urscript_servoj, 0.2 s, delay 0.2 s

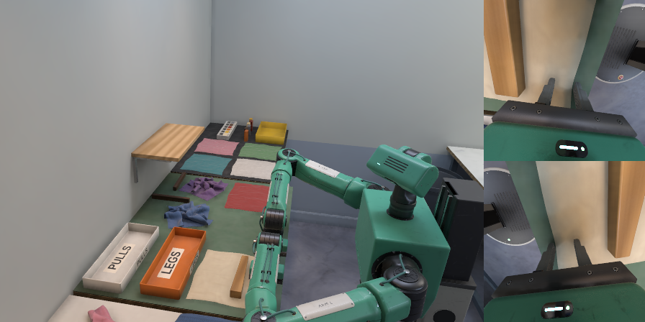R joints 99 29 -102 121 92 -79 1, 446 -65 816, 1 1 -100, 100 0 1, 38. L joints 87 33 -90 122 86 -90 -1, 447 81 814, 0 -1 -100, -100 0 0, 38. Torso joints 485. Base. Camera 384 1131 1754, 14 -91 -39, -98 -17 5
servoj([1.7249, 0.5139, -1.7888, 2.1155, 1.6022, -1.3748, 0.0161]) # right
rq_move(167) # right
servoj([1.5111, 0.5799, -1.5648, 2.1313, 1.5059, -1.5650, -0.0193]) # left
rq_move(167) # left
set_torso([0.485])
set_base([0.000, 0.000, 0.0000])

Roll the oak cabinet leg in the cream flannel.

servoj([1.7210, 0.5140, -1.7913, 2.1132, 1.5977, -1.3731, 0.0146]) # right
servoj([1.5080, 0.5786, -1.5669, 2.1295, 1.5016, -1.5630, -0.0197]) # left
